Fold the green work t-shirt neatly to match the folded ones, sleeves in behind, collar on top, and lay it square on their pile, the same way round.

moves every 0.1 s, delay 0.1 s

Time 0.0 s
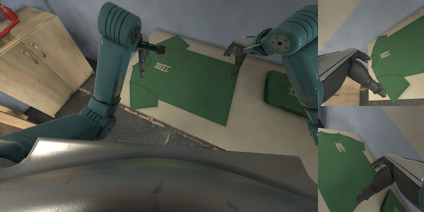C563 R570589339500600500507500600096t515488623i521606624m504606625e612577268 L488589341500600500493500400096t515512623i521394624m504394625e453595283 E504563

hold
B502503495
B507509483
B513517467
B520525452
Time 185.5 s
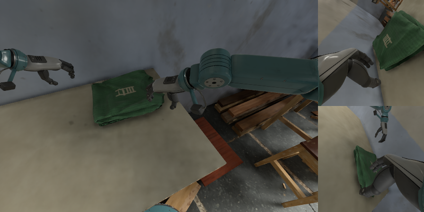C548 R506584329492598519410485540070t515504624i521590625m504590625e602540293 L401581359485593535423512437051t515486625i521420625m504420626e381567265 E500549

R537502506497509501500t501496500i500504500m500504500
R536502507497508502500t501499500i500501500m500501500e524498480
R535503506497508502500t500496500i500504500m500504500
R534503506497508501500t500499500i500501500m500501500
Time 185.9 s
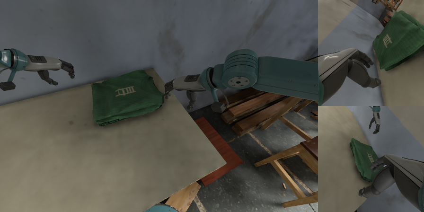C548 R524585332491598515417484553076t515502624i521593625m504592625e616540282 L401580359485593535423512437051t515486625i521420625m504420626e381566265 E500549

R532503505498508501500t500496500i500503500m500504500
R530502505498508501500t500499500i500501500m500501500
R528502505498507501500t500496500i500503500m500503500
R527503505498506501500t500499500i500501500m500501500
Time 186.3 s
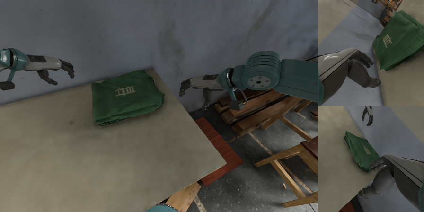C548 R537586333491599513424485563082t515498624i521595625m504596625e622541274 L401580359485593535423512437051t515486625i521420625m504420626e381566265 E500549

R525503504498506501500t500497500i500503500m500503500
R523502504498506501500t500499500i500501500m500501500
R520502504498505500500t500498500i500502500m500502500
R518503503499504500500
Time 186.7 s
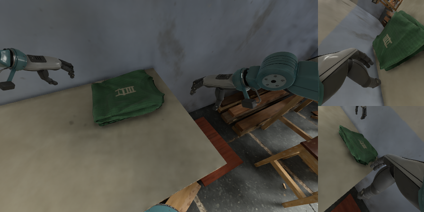C548 R547587335490599511430486570088t515495624i521598625m504598625e626541268 L401580359485593535423512437051t515486625i521420625m504420626e381566265 E500549

R513502502499503500500
Rm500501500
hold
hold
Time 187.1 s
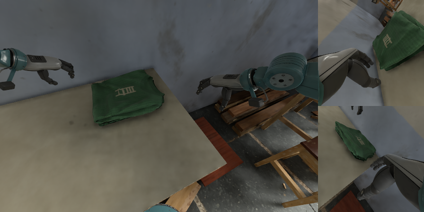C548 R552588336491599510433487573090t515494624i521599625m504599625e627541267 L401580359485593535423511437051t515486625i521420625m504420626e381566265 E500549

R494501500501496500500
R488503499501493499500i500499500e495498508
R484504499501491498500
R483504499502489498500t500501500
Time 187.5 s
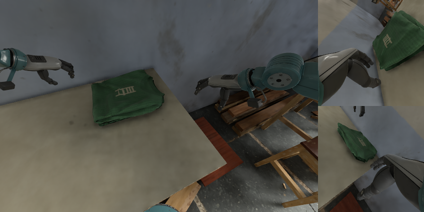C548 R548589336491599510428487568090t515494624i521599625m504599625e625541269 L401580359485593535423511437051t515486625i521420625m504420626e381566265 E500549

R481506499502488498500m500499500
R479507499502487498500m500501500
R477508498502486498500m500499500
R476508498502485498500t500501500m500500499
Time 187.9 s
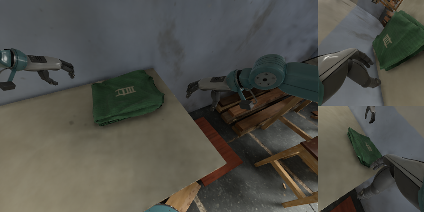C548 R540591335492599512416487553088t515495624i521598625m504599625e621543275 L401581359485593535423511437051t515486625i521420625m504420626e381566265 E500549

R475509499502484498500t500505501i500497501m500498500
R474510499502484497500t500501500i500499500
R472511499502483497500i500499500e480502520
R472512498502482497500t500499500m500499500
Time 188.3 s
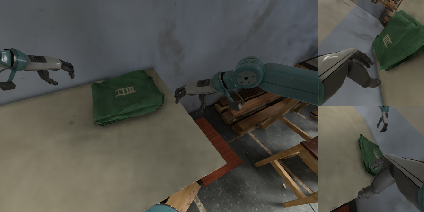C548 R529595335493599513406490532084t515498625i521597626m504598625e613545284 L401581359485593535423511437051t515486625i521420625m504420626e381566265 E500549

R472513499502482497500t500504500i500499500m500498500
R472513499502482497500t501500500i500501500m500500499
R472513499503482497500t500504500i500498500m500499500
R472515499502483498500t500499500i500501500
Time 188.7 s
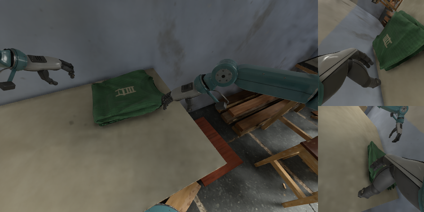C548 R517601334494599514400493505083t515499625i521597626m504596625e603548292 L401581359485593535423511437051t515486625i521420625m504420626e381566265 E500549

R473515499502483498500i500499500
R474516499502483498500t500499500i500501500
R475515500502484498500i500499500m500499500
R476516500501485498500i500499500
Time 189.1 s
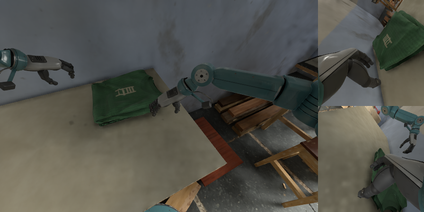C548 R506607334494599515402497480083t515498625i521596626m504596625e590553297 L401581359485593535423511437051t515486625i521420625m504420626e381566265 E500549

R478515499501485498500t500503500m500499500
R480515499502486498500t500501500i500499500
R481514500502488498500t500502500i500499500m500498500e473504506
R483513500501489498500t500499500m500499500
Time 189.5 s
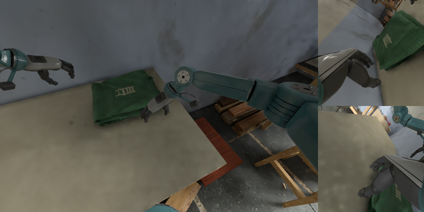C548 R497614334493599516408500460079t515500625i521595626m504595625e578557300 L401581359485593535423511437051t515486625i521420625m504420626e381566265 E500549

R485511500501490498500
R488510500501492499500m500501500
R492506500501495500500
hold
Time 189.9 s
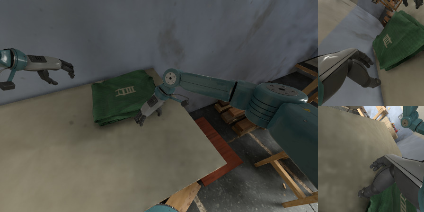C548 R491618334493599516415502448080t515500625i521594626m504594625e569559301 L401580359485593535423511437051t515486625i521420625m504420626e381566265 E500549

hold
hold
R498500501
R496500502
R494500502
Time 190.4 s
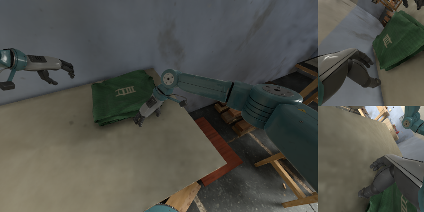C548 R490618334493598516415503447080t515499625i521594626m504595625e568559301 L401580359485593535423511437051t515486625i521420625m504420626e381566265 E500549

R494501503
R493501504
R493501504
R493501505
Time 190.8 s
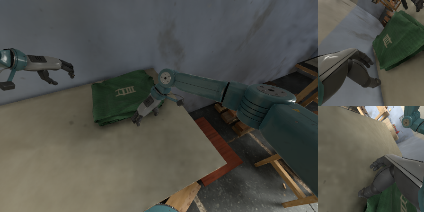C548 R487619335493598516415502447080t515499625i521594626m504595625e564559301 L401580359485593535423511437051t515486625i521420625m504420626e381566265 E500549

R493500506
R494500507
R495500508
R496500508
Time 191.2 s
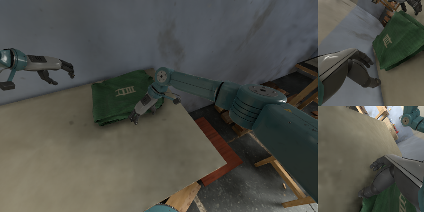C548 R485619338493598516415502447080t515499625i521594626m504595625e559559301 L401580359485593535423511437051t515486625i521420625m504420626e381566265 E500549

R495500508
R496500509
R496500508
R496500507
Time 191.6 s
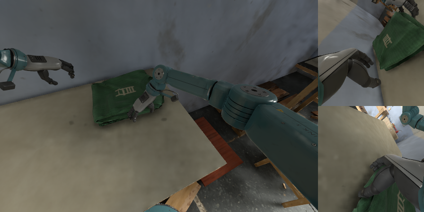C548 R483619342493598516415502447080t515499625i521594626m504595625e554559301 L401580359485593535423511437051t515486625i521420625m504420626e381566265 E500549

R496500506
R497500506
R498500505
R499500503
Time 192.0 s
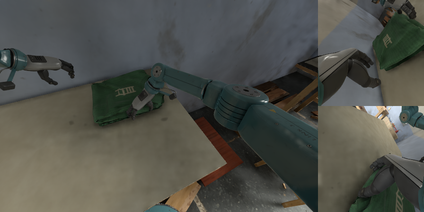C548 R481619344493598516415502447080t516499625i521594626m504595625e549558300 L401580359485593535423511437051t515486625i521420625m504420626e381566265 E500549

R499500502
Rt498499499
hold
R500500500
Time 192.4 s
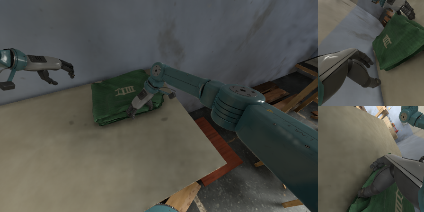C548 R481619345493598516415502447081t516499624i521594626m504595625e548558300 L401580359485593535423511437051t515486625i521420625m504420626e381566265 E500549

Rm499500500
hold
R502500497
R505499490t498500500
R509499484t499500500
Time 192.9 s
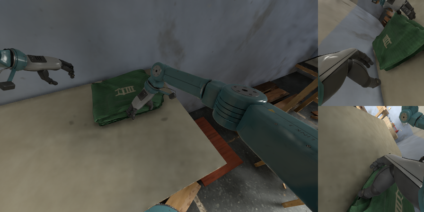C548 R482618343493598516415503447081t514499624i521594626m504595625e552558301 L401580359485593535423512437051t515486625i521420625m504420626e381566265 E500549

R511498481t501500501e531498503
R513497481499502500500m501500500
R514495483499506500500
R517492485499509501500
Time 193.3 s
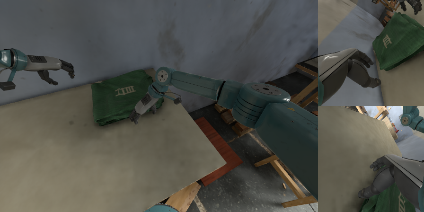C548 R487617335494598516413503451081t515499625i521594626m504595625e566558302 L401581359485593535423512437051t515486625i521420625m504420626e381566265 E500549

R521488488499511502500
R525486490499513503500
R528484493499514503500
R529483495498514502500
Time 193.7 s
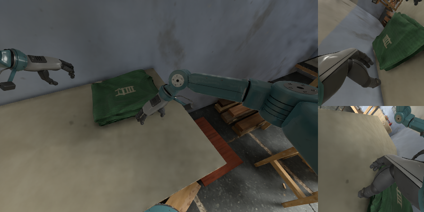C548 R497612331493598517405499468081t515499625i521594626m504595625e584555299 L401581359485593535423512437051t515486625i521420625m504420626e381567265 E500549

R528483496498514502500e536486490
R527484497499514502500e534486488
R526485497499514503500e531488487
R524485498498514503500
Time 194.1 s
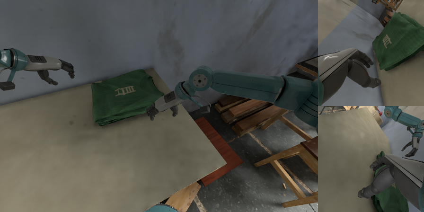C548 R509604329493598517401495488081t515499625i521594626m504595625e598549294 L401580359485593535423512437051t515486625i521420625m504420626e381566265 E500549

R523487498498514502500
R522487499499513502500
R522488500499513502500
R521488501499512502500
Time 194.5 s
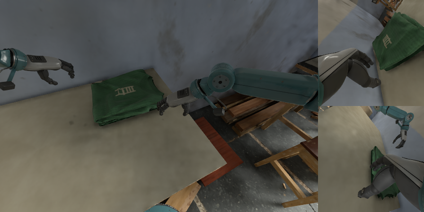C548 R519599329493598516401492508081t515499625i521594626m504595625e608546288 L401580359485593535423512437051t515486625i521420625m504420626e381566265 E500549

R519489502499511502500
R517491502499510501500
R515492502499510501500
R513493502500509501500
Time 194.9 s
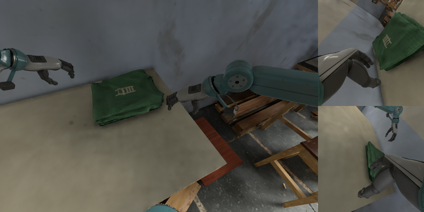C548 R525595330493599516403490522081t515499625i521594626m504595625e613544284 L401580359485593535423512437051t515486625i521420625m504420626e381566265 E500549

R511493503500508501500
R508495502499505501500
hold
hold
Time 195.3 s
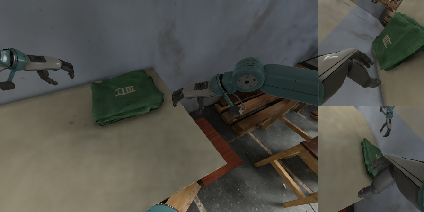C548 R529593330493599516406488531081t515499625i521594626m504595625e617543280 L401580359485593535423512437051t515486625i521420625m504420626e381566265 E500549

hold
hold
hold
hold
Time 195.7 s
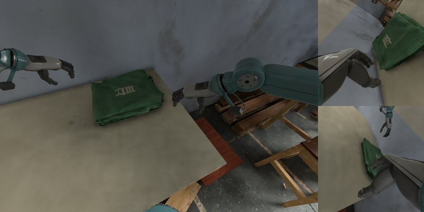C548 R529593330493599516406489531081t515499625i521594626m504595625e617543280 L401580359485593535423511437051t515486625i521420625m504420626e381566265 E500549

hold
hold
hold
hold
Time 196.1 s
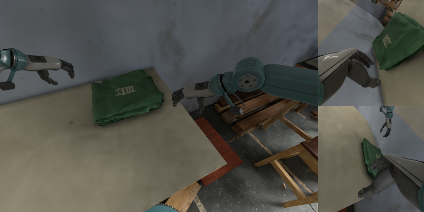C548 R529593330493599516406489531081t515499625i521594626m504595625e617543280 L401580359485593535423511437051t515486625i521420625m504420626e381566265 E500549

done
